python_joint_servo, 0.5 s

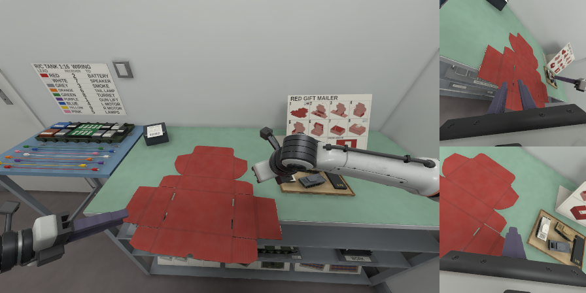R joints 81 40 -87 113 52 -80 54, 538 -138 109, 52 2 -86, 32 -93 17, 0. L joints 26 107 -72 130 42 12 92, 376 301 92, 64 -54 -54, 13 -62 77, 30. Torso joints 350. Base. Head 2 38. Camera 156 3 532, 79 3 -61, 4 -100 0
right.servo_j([1.409, 0.697, -1.527, 1.971, 0.915, -1.390, 0.942])
right.gripper.move(0.000)
left.servo_j([0.460, 1.874, -1.256, 2.273, 0.738, 0.209, 1.600])
left.gripper.move(0.030)
torso.move(0.350)
base.move(0.000, 0.000, 0.000)
head.move(0.042, 0.659)

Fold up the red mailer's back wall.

right.servo_j([1.386, 0.899, -1.434, 1.867, 1.312, -1.069, 0.264])
left.servo_j([-0.139, 1.748, -0.751, 1.958, 0.117, 0.734, 2.212])
torso.move(0.351)
